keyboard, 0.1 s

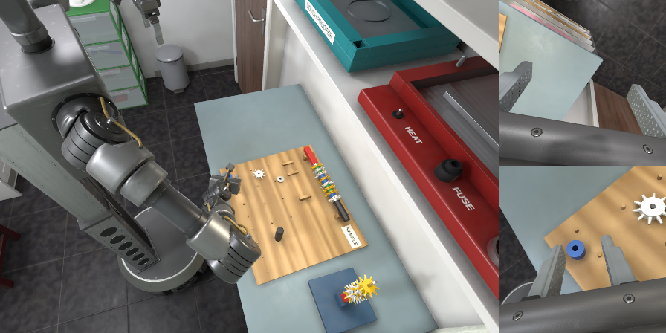R -69 951 578, 15 64 75, 98 0 -20, 42. L -321 524 887, 0 100 0, -54 0 84, 110. Base. Camera 1017, 1 83 55, 100 -1 0

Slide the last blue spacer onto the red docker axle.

R> a1 f1 w2
